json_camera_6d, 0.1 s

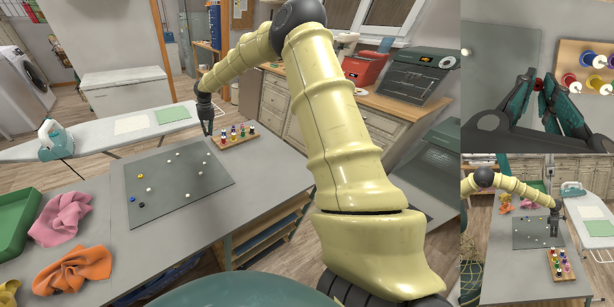R -125 -123 913, 0 76 66, 95 -21 24, 15. Base. Camera 626, 0 -76 -65
{"arm": {"position": [-0.125, -0.123, 0.913], "rotation": [-0.321, -0.621, 0.715, 0.947, -0.208, 0.244], "gripper": 0.015}, "base": [0.000, 0.000, 0.000]}

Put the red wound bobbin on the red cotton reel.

{"arm": {"position": [-0.078, -0.140, 0.917], "rotation": [-0.320, -0.621, 0.715, 0.947, -0.210, 0.241], "gripper": 0.000}, "base": [0.000, 0.000, 0.000]}
